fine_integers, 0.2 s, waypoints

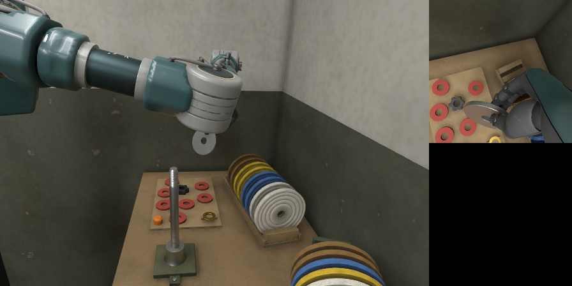R 544 -1 251, -46 7 -89, 84 35 -41, 2, tips 15 38 124, 24 55 126, 7 56 125, -10 42 56, -22 42 51. Base. Camera 135 -718 527, 48 80 -36, 86 -50 4
54416,-118,25103,-15589,-22019,2982,228,1485,3801,12423,2376,5498,12573,727,5560,12516,-1003,4235,5617,-2176,4152,5082,0,0,0

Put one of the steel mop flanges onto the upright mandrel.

51912,-3933,25900,-17573,-18207,3402,0,1868,6307,11321,2078,4163,12028,560,4348,11906,-1050,4184,5680,-2138,4152,5077,1,-3,-1
